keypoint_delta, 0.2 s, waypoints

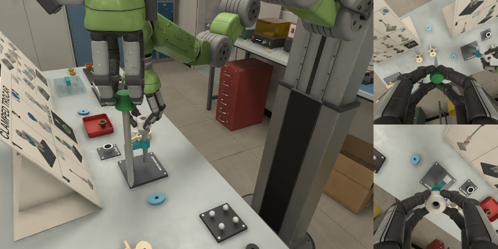R -103 360 610, 1 100 0, -94 1 33, 17, tips 19 -16 146, 18 17 146, -18 18 145, -18 -18 146. L -84 163 347, 0 100 0, -7 0 100, 1, tips 19 10 145, 18 -7 145, -18 -5 145, -18 6 146. Base. Camera 1389, 2 52 86, 100 -4 0

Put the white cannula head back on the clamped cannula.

R499500500505501499496501502t500497500i500503501m500503500r500497501 L500500500500499496499499505t499495498i500511495m500510495r500489495 B500500500
